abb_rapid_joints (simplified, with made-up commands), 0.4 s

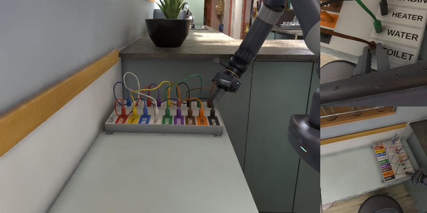R joints 63 48 97 54 52 -133, 378 -304 50, 56 32 -76, 49 -87 0, 13. Torso joints 381. Base. Camera 514 871 383, 5 -96 -29, -100 -6 0
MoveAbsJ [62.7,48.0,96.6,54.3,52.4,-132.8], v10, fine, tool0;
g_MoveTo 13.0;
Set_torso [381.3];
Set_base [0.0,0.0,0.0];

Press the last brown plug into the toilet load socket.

MoveAbsJ [62.6,47.8,96.6,53.8,52.3,-132.3], v10, fine, tool0;
g_MoveTo 23.1;
